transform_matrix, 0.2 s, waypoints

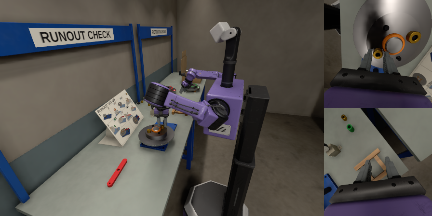R 452 -421 1035, 45 -19 -87, -37 -93 1, 40. L 420 97 972, 0 0 -100, 97 23 0, 33. Base. Camera -5 928 1551, 41 -80 -43, -90 -43 -4
right matrix: 0.812 -0.366 0.454 0.452 -0.314 -0.931 -0.188 -0.421 0.491 0.010 -0.871 1.035; gripper: 0.040
left matrix: -0.228 0.974 -0.003 0.420 0.974 0.228 -0.002 0.097 -0.001 -0.003 -1.000 0.972; gripper: 0.033
base: 0.000 0.000 0.000

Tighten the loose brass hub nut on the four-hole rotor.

right matrix: 0.812 -0.366 0.454 0.452 -0.314 -0.930 -0.188 -0.420 0.491 0.011 -0.871 1.035
left matrix: -0.215 0.977 -0.003 0.420 0.977 0.215 -0.001 0.097 -0.001 -0.003 -1.000 0.972; gripper: 0.017
